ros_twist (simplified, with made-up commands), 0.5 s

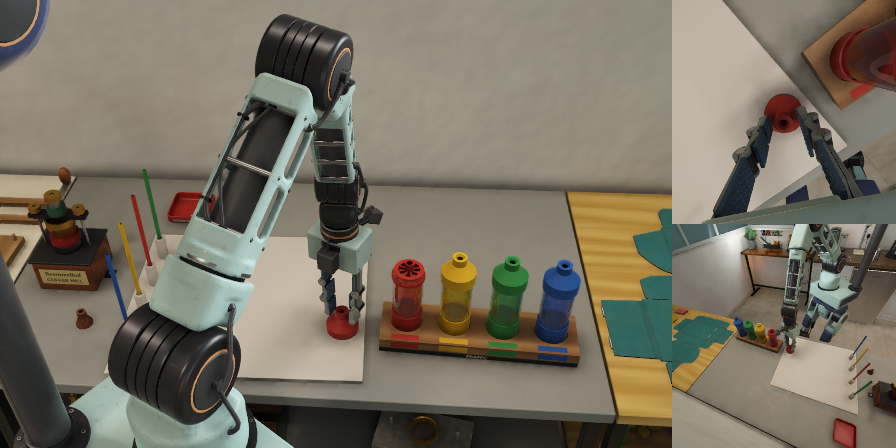R 463 142 64, 0 0 -100, 18 -98 0, 37. Base. Camera -258 -501 1058, 57 52 -64, 65 -76 -3

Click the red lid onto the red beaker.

twist: {linear: {x: 0.000, y: 0.000, z: 0.000}, angular: {x: 0.00, y: 0.00, z: 0.00}}
gripper: {position: 0.013}
cmd_vel: {linear: {x: 0.000, y: 0.000}, angular: {z: 0.000}}
